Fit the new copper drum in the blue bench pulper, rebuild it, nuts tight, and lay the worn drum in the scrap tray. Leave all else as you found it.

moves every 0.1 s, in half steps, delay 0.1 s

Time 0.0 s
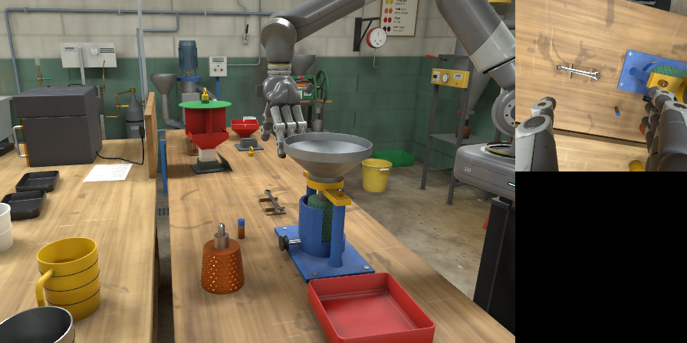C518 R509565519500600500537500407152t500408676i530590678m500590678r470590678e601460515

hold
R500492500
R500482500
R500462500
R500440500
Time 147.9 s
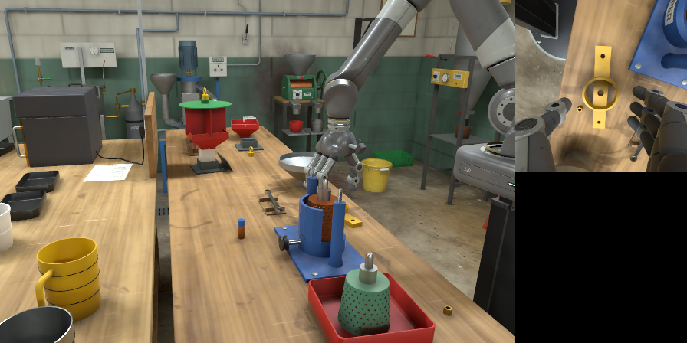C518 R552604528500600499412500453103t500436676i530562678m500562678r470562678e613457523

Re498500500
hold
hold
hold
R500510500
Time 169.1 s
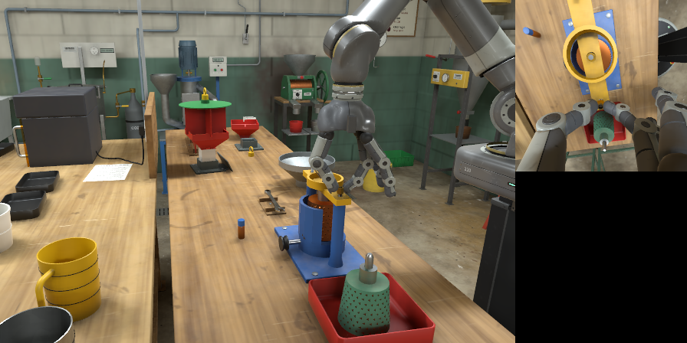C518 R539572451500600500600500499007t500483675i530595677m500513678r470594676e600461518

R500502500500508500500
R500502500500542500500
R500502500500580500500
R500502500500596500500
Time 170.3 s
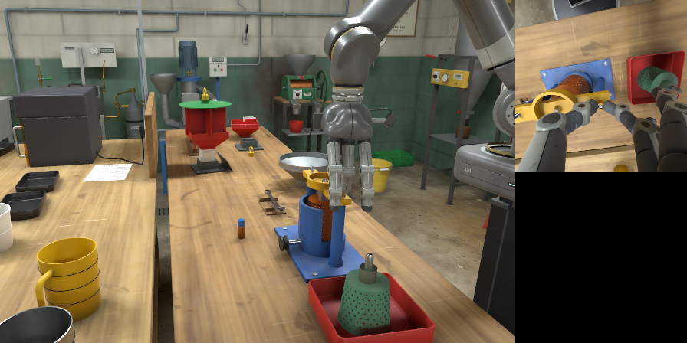C518 R539573451500600500491500400007t500483675i530595677m500513677r470594676e607453503

R498500502500598500500
R498500502500600500500
R500502502500600500500
R500502502500598500500e506494483
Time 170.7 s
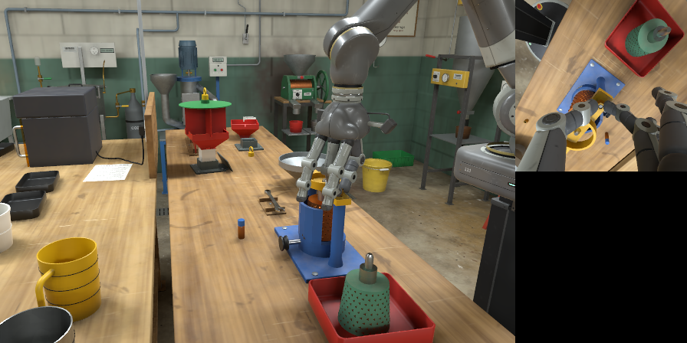C518 R539573451500600500419500442007t500483675i530595677m500514677r470594676e609451496

R500500502500598500500
R500502504500598500500
R500500502500592500500t500508497m500487495
R500498502500558500500t500503499m500496498
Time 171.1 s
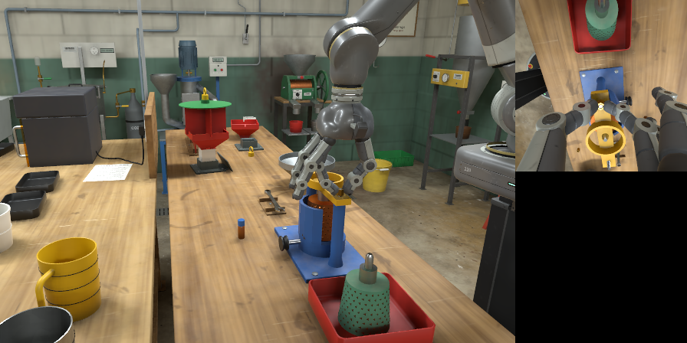C518 R539573451500600500401500513007t500483675i530595677m500514677r470594676e611449491

R500498502t500499500m500501500
R500496502500502500500t500498500m500502500
R500496502500492500500t500497500m500503500
R500496500500456500500t500496500m500503500
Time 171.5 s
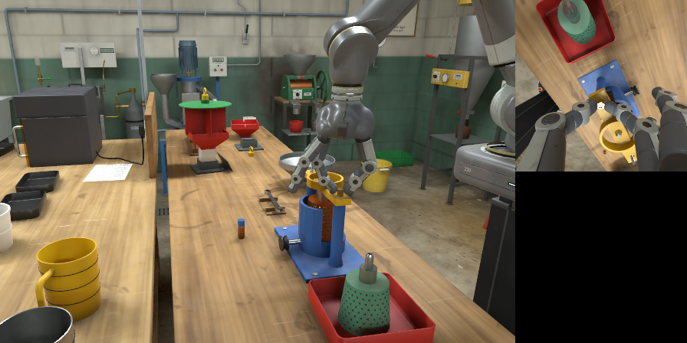C518 R539572451500600500404500529012t500481675i530595677m500516678r470594676e612449491

R500498498500416500500i500504498m500504500r500504498
R500500500500400500500i500516491m500504500r500514493e491506525
R500500500500398500500i500522486r500522488
R500500500500398500500t500499500i500521486r500518489
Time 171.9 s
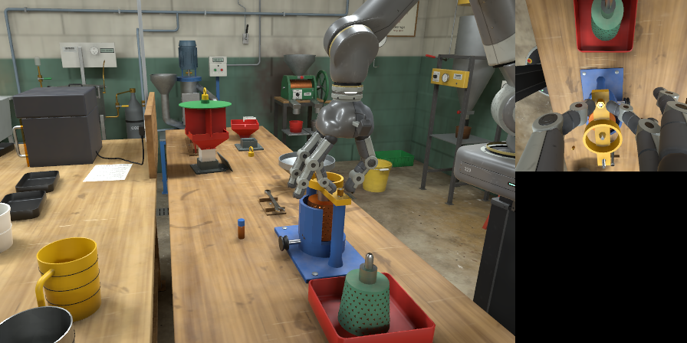C518 R539572451500600500405500468019t500478675i530604672m500520678r470603672e610450495

R502500498500398500500i500514490r500513491
R502500498500398500500i500509493r500510492e487510528
R500500500500398500500
R500500502500398500500r500505496
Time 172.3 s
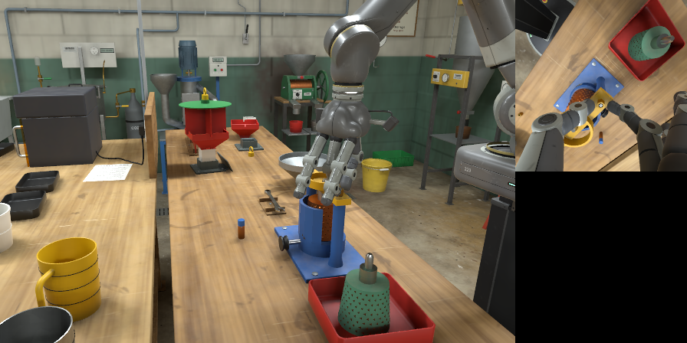C518 R539572451500600500456500410021t500477675i530622659m500521678r470621660e608452501

R500500500500398500500i500502499
R502500500500398500500e483516532
R500500500500398500500
R500502502502400500500
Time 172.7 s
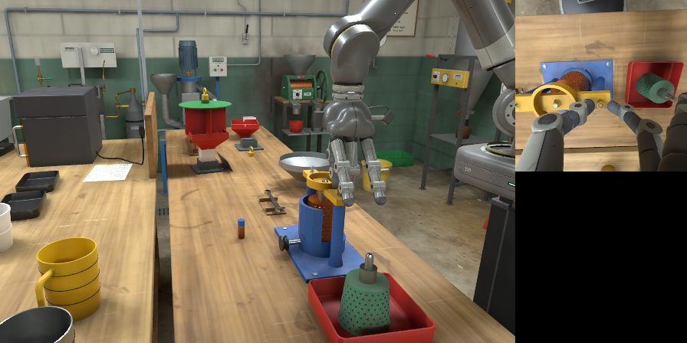C518 R539572451500600499533499405021t500477675i530625657m500521678r470625657e605455508

R500502500500400502500t500503500m500496500
R502500500500398500500t500504500e484522536
R500502502500406500500m500496500
R498502502500442500500t500504500m500496500
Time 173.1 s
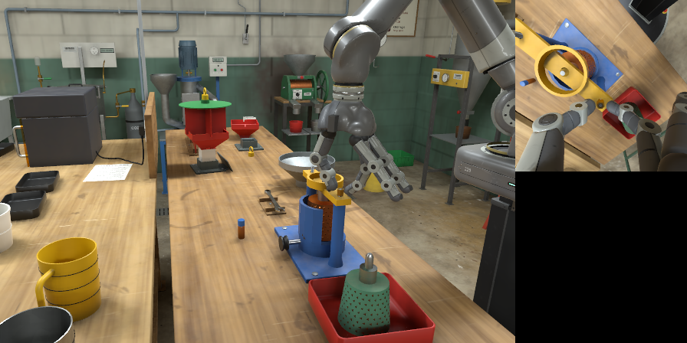C518 R539572451500600500589500455015t500479675i530623658m500518678r470624657e601459515

R500502498500480500500t500504500m500496500
R502502498m500495500
R502502500500508500500t500499500m500499499
R500502500500544500500t500504498i500499500m500493497r500497502
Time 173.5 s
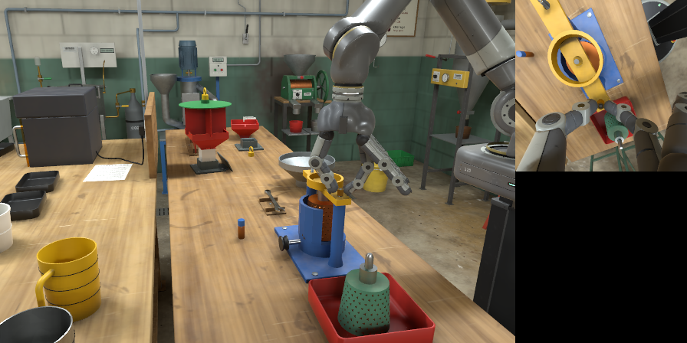C518 R539572451500600499596500471010t500482676i530623658m500515678r470624657e601460516

R500502500500584500500t500508497i500496503m500487495r500493506
R500500498500600500500t500511496i500492506m500484493r500492506
R500500498500602500500i500493505r500492506e511484471
R498500500500602500500i500495503m500484493r500492506
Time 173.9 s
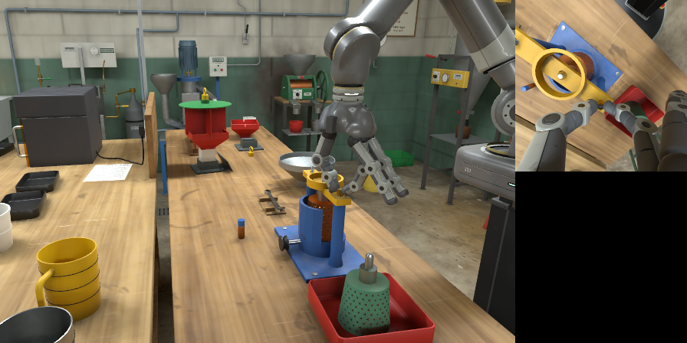C518 R539573451499600500561500421008t500483675i530613667m500514677r470617663e604456509

R498500500500602500500i500499501r500492505
R498500500500602500500t500510496i500501499r500492505
R498500500498602500500r500492505
R498500500498602500500i500501499r500492505
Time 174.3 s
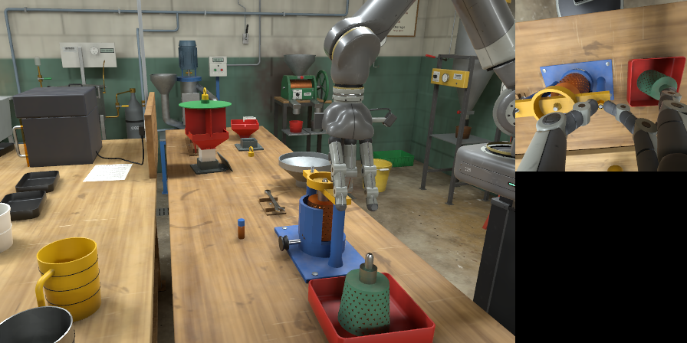C518 R539573451500600500497500400007t500483675i530607671m500514677r470609668e606453503

R498500502500602500500i500497502r500492504e510492477
R498500502500602500500i500495503r500492504
R498500502500602500500r500493504
R498500502500602500500
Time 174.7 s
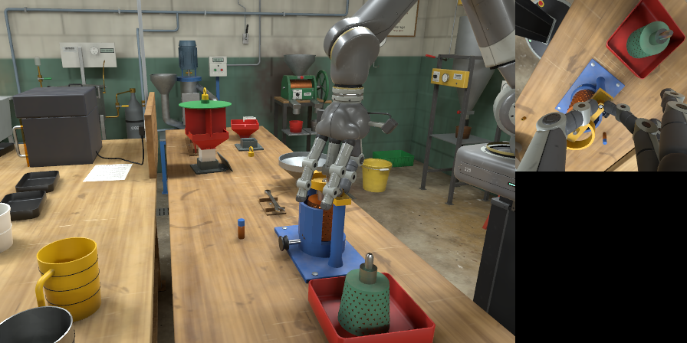C518 R539573451500600500427500432007t500483675i530605672m500514677r470599674e609451497

R498500502500602500500i500498501
R500500504500602500500
R500500504500596500500e507496489
R500500502500558500500i500498501m500485494
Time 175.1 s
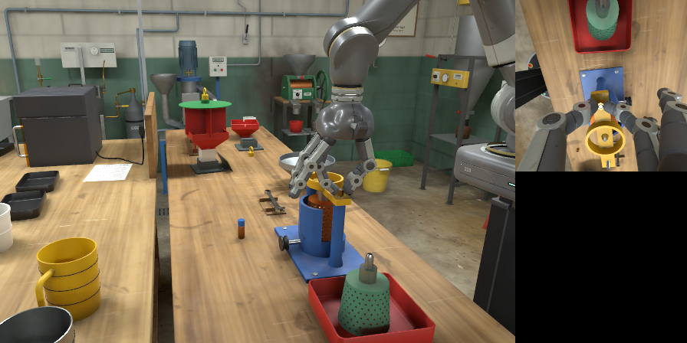C518 R539573451500600500401500512007t500483675i530602673m500514677r470595676e611449491

R500500504500520500500
hold
R500500502500498500500
Rt500508497i500499500m500488495
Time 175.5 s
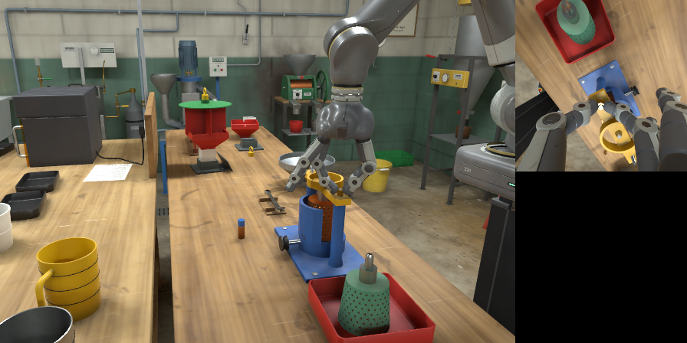C518 R539573451500600500405500530008t500483675i530601674m500514677r470595677e611449491

Rt500503499m500496499
R500498502t500499500i500501500m500501500
R500496504t500498500m500502500
R500496502500492500500t500497500m500503500
R500498500500456500500t500496500m500504500
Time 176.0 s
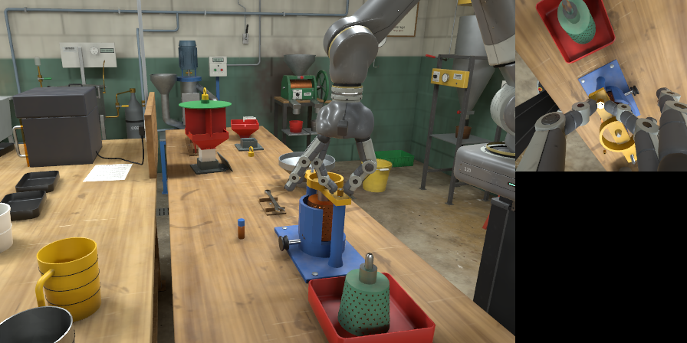C518 R539572451500600500404500528012t500480675i530601674m500516678r470595677e612449491

R500500498500416500500i500502498m500504500r500504498
R500500500500400500500i500510493m500504500r500516491
R500500500500398500500i500516489r500522487
R502500498500398500500t500499500i500516489r500521486e489508525
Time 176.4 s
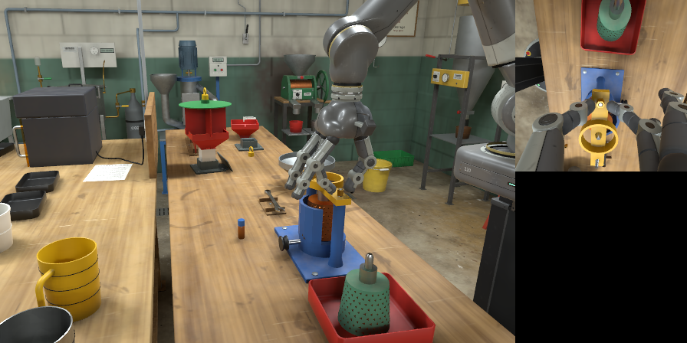C518 R539572451500600500409500459020t500477676i530610668m500521678r470609669e610450495

R502500498500398500500i500513490r500514489
R500500500500398500500i500509493r500508493
R500500500500398500500r500505496
R502500500500398500500e487512530
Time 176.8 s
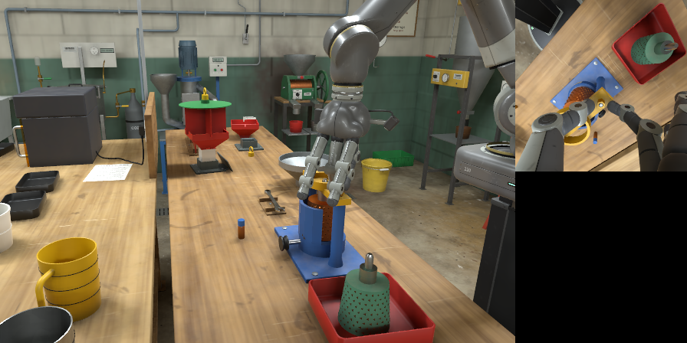C518 R539572451500600500456499410021t500477676i530623658m500521678r470622659e609451499

R502500500500398500500r500501499
R500500502500398500500
R500500500502398500500e483516532
R500500500502398500500i500500499r500501499
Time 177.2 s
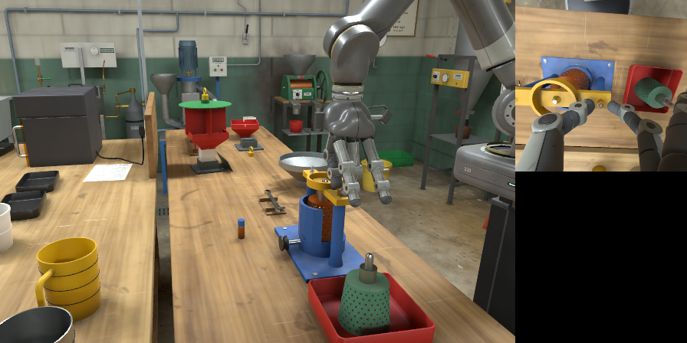C518 R539572451500600500542500409021t500477676i530624657m500521678r470624657e605455507

R500500500500400500500t500504500m500496500
R502502500500400500500
R502502502500406500500t500504500m500496500
R500502500500440500500t500504500m500496500
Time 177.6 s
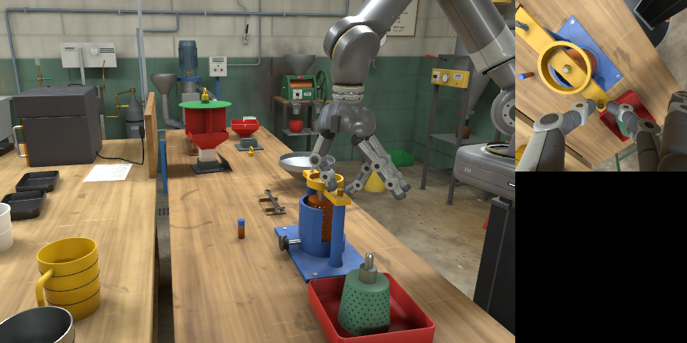C518 R539572451500600500593500463014t500480676i530619662m500518678r470624657e602459514

Rt500499500m500496500
R500502498t500499500m500496500
R500504500500508500500t500499500m500499500
R500502500500544500500t500505499i500504496m500494498r500498502e503496494
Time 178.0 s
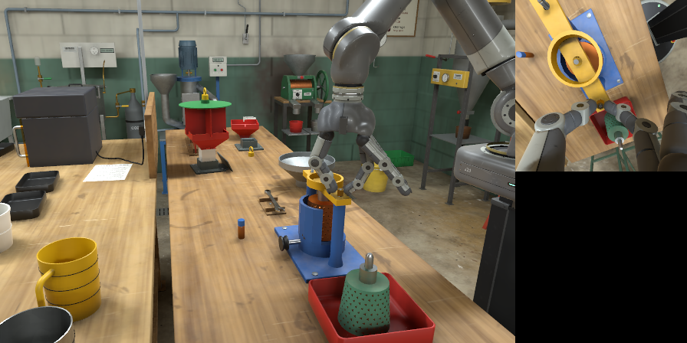C518 R539573451500600500596500470011t500480676i530619662m500515678r470624657e601459514

R500500500500584500500t500509497i500501500m500488495r500494505
R500500498500600500500t500512495i500497503m500483492r500493506
R500500498500602500500t500511496i500494505r500492506
R498498500500602500500i500492506r500492506
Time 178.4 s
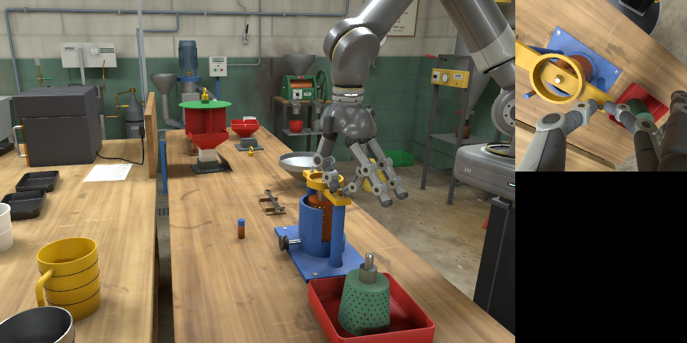C518 R539573451500600500561500421008t500482675i530618663m500514677r470619662e603457510

R498498500500602500500i500493505m500484493r500492506
R498500500500602500500i500495503r500492505e513486474
R498498500500602500500r500492505
R498498502500602500500i500501499r500492505
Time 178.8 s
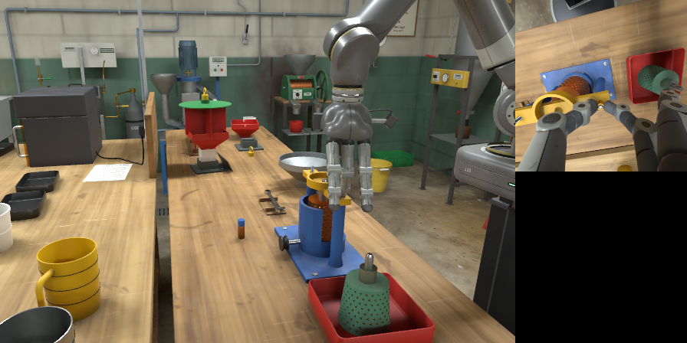C518 R539573451500600500477500403008t500483675i530604673m500514677r470608669e607453501

R498500502500600502500r500492505
R498500502500600502500r500492504e512492479
R498498502498602500500r500493503
R498498502498602500500
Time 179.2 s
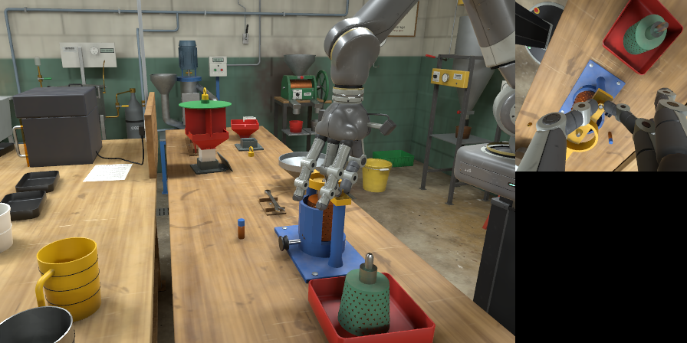C518 R539573451500600500415500447008t500483675i530603674m500514677r470598675e609451496

R498498502500602500500r500496502
R500500504500602500500
R500500504500596500500t500508497i500504497m500488495r500499501
R500498504500558500500t500503499i500502499m500496498r500501499
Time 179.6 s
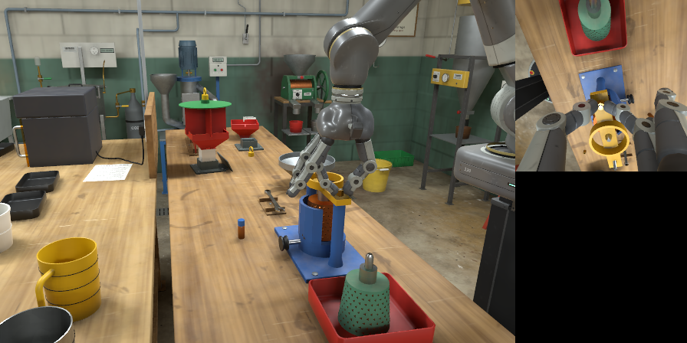C518 R539573451500600500402500521008t500483675i530602674m500514677r470595676e611449491

R500496502500520500500t500499500i500501500m500501500r500502499
Rt500498500m500502500
R500496502500492500500t500497500m500503500e497500508
R500498500500454500500t500496500i500499500m500504500e494502515
